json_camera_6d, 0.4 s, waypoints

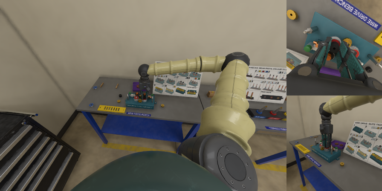R 9 0 842, 0 71 71, -100 4 -4, 24. Base. Head -35 45. Camera 701, 0 -71 -71
{"arm": {"position": [0.009, 0.000, 0.842], "rotation": [0.063, 0.704, -0.707, -0.998, 0.045, -0.044], "gripper": 0.024}, "base": [0.000, 0.000, 0.000], "head": [-0.611, 0.786]}

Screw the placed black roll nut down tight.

{"arm": {"position": [0.010, 0.000, 0.841], "rotation": [-0.688, 0.513, -0.513, -0.725, -0.485, 0.489], "gripper": 0.019}, "base": [0.000, 0.000, 0.000], "head": [-0.610, 0.786]}
